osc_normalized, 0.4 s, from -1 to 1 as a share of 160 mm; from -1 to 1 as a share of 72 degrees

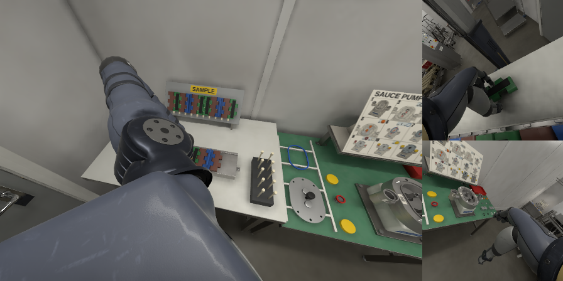R 477 -378 302, 26 0 -97, 97 -1 26, 96, tips 15 -12 123, 21 106 124, 4 106 125, -13 107 122, -28 104 102. L 108 352 14, 0 0 -100, 52 85 0, 33, tips 15 -13 124, 15 -80 125, 6 -44 75, -10 -40 66, -22 -39 60. Base. Head 60 52. Camera 87 64 680, 31 53 -79, 87 -50 0

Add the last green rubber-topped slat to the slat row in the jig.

[0.000, 0.000, 0.000, 0.000, 0.000, 0.000, -1.00, 0.000, 0.000, 0.000, 0.000, 0.000, 0.000, 0.000, 0.000, 0.000, 0.000, 0.000, 0.000, 0.000, 0.000, 0.000, 0.000, 0.000, 0.000, 0.000, 0.000, 0.000, 0.75, 0.000, -0.020, 0.001, -0.003, 0.023, 0.000, 0.000, 0.000, 0.000, 0.000, 0.000, 0.000, 0.000, 0.000, 0.000, 0.000, 0.000, 0.000, 0.000, 0.000]
